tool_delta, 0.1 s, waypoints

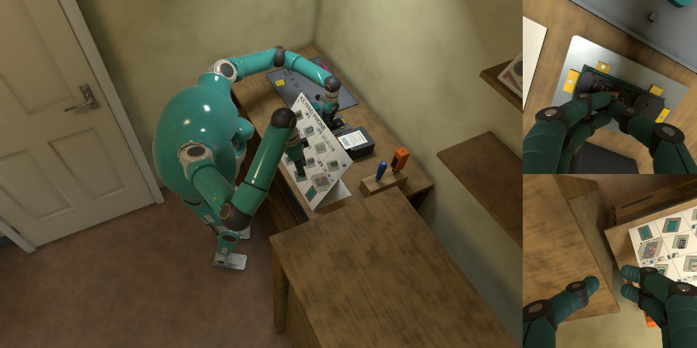R 99 1039 757, 26 97 -1, -12 4 99, 22, tips 0 -20 145, 12 19 146, -12 19 147. L 283 1399 1297, 5 100 1, 67 -4 74, 0, tips 0 7 146, 12 -7 146, -12 -5 147. Base. Camera 2275, -2 82 58, 100 3 0

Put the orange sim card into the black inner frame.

R499500501501500500499t500500500i500499500m500500500 L499500497500500500500t500497499i500500500m500501500 B500500500
